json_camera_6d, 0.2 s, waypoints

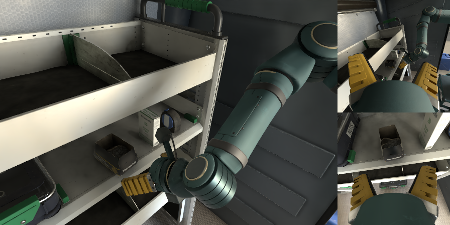R -53 140 506, -61 14 78, 70 -35 62, 82. L -131 60 119, 30 -44 84, 83 56 0, 87. Camera 1261, 5 -84 -54
{"right": {"position": [-0.053, 0.140, 0.506], "rotation": [-0.360, -0.926, -0.117, 0.702, -0.351, 0.619], "gripper": 0.082}, "left": {"position": [-0.131, 0.060, 0.119], "rotation": [0.467, -0.703, -0.536, 0.831, 0.556, -0.005], "gripper": 0.087}}

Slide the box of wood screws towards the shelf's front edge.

{"done": true}
